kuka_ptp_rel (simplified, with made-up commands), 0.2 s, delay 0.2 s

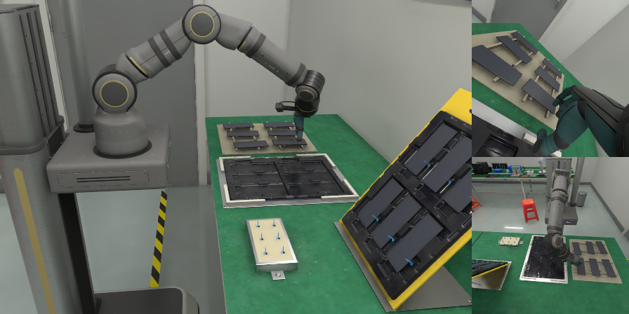R joints -5 48 -9 77 52 60 -108, 559 94 53, 0 -1 -100, 21 98 -1, 32, tips 13 9 91, 13 70 91, 5 37 62. Torso joints 523. Base. Camera 242 -985 497, 11 90 -42, 99 -11 1

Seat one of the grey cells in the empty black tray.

PTP_REL {A1 -0.83, A2 0.82, A3 0.64, A4 -0.17, A5 0.08, A6 -0.84, A7 -0.28}
GRIP(32.2)
